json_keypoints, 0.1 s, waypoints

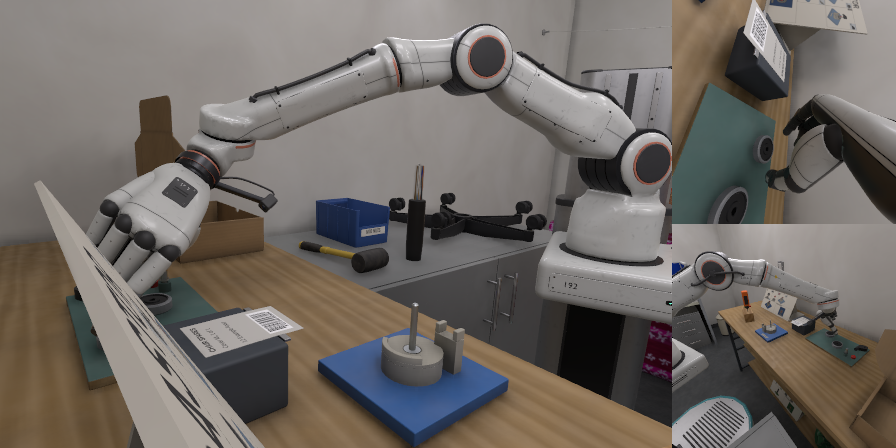R 717 -550 67, 36 -44 -82, 77 64 0, 52, tips 21 16 177, 21 116 178, 9 62 105, -14 57 94, -31 56 85. Base. Camera 1014 -46 291, -84 -51 -21, -52 85 3
{"arm": {"points": [673.5, -497.6, 165.5, 689.6, -573.1, 67.0, 744.7, -527.4, 66.9], "thumb": [21.0, 16.2, 176.8], "index": [21.1, 116.5, 178.1], "middle": [8.6, 61.6, 105.0], "ring": [-13.8, 57.5, 93.6], "little": [-30.6, 55.5, 84.8]}, "base": [0.0, 0.0, 0.000]}

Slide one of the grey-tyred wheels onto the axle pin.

{"arm": {"points": [672.0, -497.4, 161.2, 690.6, -570.8, 62.5, 740.7, -529.3, 62.5], "thumb": [21.0, 21.2, 176.8], "index": [21.1, 111.5, 178.1], "middle": [8.4, 61.4, 104.7], "ring": [-13.9, 57.6, 92.9], "little": [-30.3, 55.6, 84.8]}, "base": [-0.1, -0.2, 0.000]}
